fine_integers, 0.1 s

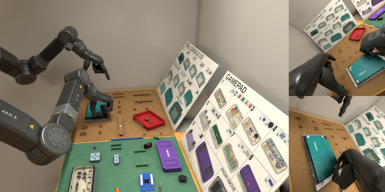R 463 87 17, 0 0 -100, 92 39 0, 4, tips 17 33 107, 18 60 108, 6 44 72, -10 40 63, -22 40 57. L 478 248 130, 0 0 -100, -96 29 0, 72, tips 15 12 123, 16 -106 123, 7 -43 75, -10 -41 66, -21 -38 59. Base. Camera 279 -889 538, 33 85 -41, 93 -36 -1
46324,8719,1670,-17376,-26165,-19,422,1732,3282,10667,1807,6042,10777,630,4366,7193,-988,4045,6335,-2153,4036,5661,47833,24768,12993,-18653,25267,3,7189,1475,1231,12293,1557,-10586,12337,663,-4328,7451,-961,-4055,6625,-2113,-3850,5919,0,0,0

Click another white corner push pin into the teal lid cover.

46321,8729,1694,-17373,-26166,-31,392,1739,3328,10654,1803,6030,10766,607,4361,7427,-989,4057,6559,-2132,3955,5900,47821,24763,12993,-18654,25268,8,7183,1479,1244,12318,1576,-10643,12310,664,-4330,7462,-962,-4053,6636,-2096,-3835,5867,0,0,0
